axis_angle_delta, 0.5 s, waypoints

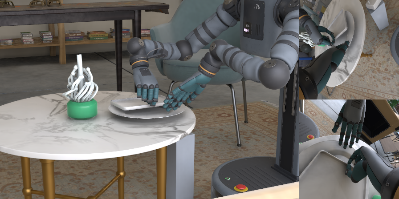R 434 -118 506, 2 0 -100, -2 100 0, 0, tips 18 37 106, 19 51 109, 6 46 62, -10 43 55, -22 42 50. L 339 28 513, 17 30 -94, -43 88 20, 26, tips 55 -104 74, 26 -140 101, 4 -150 106, -17 -145 97, -40 -122 85. Camera 1024 1415 961, -35 -90 -25, -93 36 -1

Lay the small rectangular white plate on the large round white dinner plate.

right position: -0.1 2.8 0.1; rotation: 0.25 0.94 -0.23 1.1; thumb: 0.2 1.9 -1.3; index: 0.4 -1.6 -1.4; middle: 0.0 0.0 0.0; ring: 0.0 0.0 0.0; little: 0.1 -0.1 0.0
left position: 0.0 0.0 0.0; gripper: 2.6; thumb: 0.0 0.0 0.0; index: 0.0 -0.3 -0.3; middle: 0.0 -0.3 -0.4; ring: 0.0 0.0 0.0; little: 0.0 0.0 0.0
